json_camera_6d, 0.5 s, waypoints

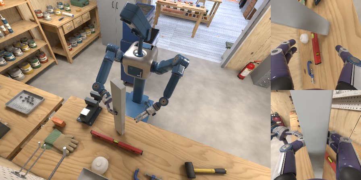R -116 141 894, 67 68 -29, -72 49 -49, 32, tips 0 -24 145, 12 25 146, -12 25 146. L 32 226 1010, -77 60 20, 33 11 94, 109, tips 0 64 145, 12 -62 146, -12 -62 146. Camera 1098, 7 -65 -75
{"right": {"position": [-0.116, 0.141, 0.894], "rotation": [0.191, -0.540, -0.820, -0.716, 0.495, -0.492], "gripper": 0.032, "thumb": [0.000, -0.024, 0.145], "index": [0.012, 0.025, 0.146], "middle": [-0.012, 0.025, 0.146]}, "left": {"position": [0.032, 0.226, 1.010], "rotation": [-0.543, -0.791, 0.283, 0.332, 0.108, 0.937], "gripper": 0.109, "thumb": [0.000, 0.064, 0.145], "index": [0.012, -0.062, 0.146], "middle": [-0.012, -0.062, 0.146]}}

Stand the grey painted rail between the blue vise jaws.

{"right": {"position": [-0.107, 0.061, 0.803], "rotation": [0.190, -0.540, -0.820, -0.716, 0.495, -0.492], "gripper": 0.017, "thumb": [0.000, 0.005, 0.132], "index": [0.012, 0.000, 0.137], "middle": [-0.012, 0.000, 0.138]}, "left": {"position": [0.040, 0.148, 0.920], "rotation": [-0.543, -0.791, 0.284, 0.332, 0.109, 0.937], "gripper": 0.109, "thumb": [0.000, 0.064, 0.145], "index": [0.012, -0.063, 0.147], "middle": [-0.012, -0.063, 0.147]}}
